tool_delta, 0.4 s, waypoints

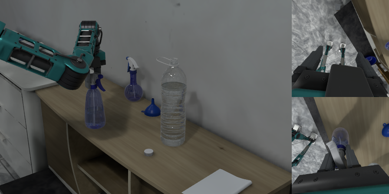R -205 547 1434, 0 100 0, 85 0 52, 30. L -628 398 1529, 0 100 0, 99 0 -14, 94. Camera 724, 0 39 92, 100 1 0

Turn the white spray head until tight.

R499500507501499507516 L501501501500500500500
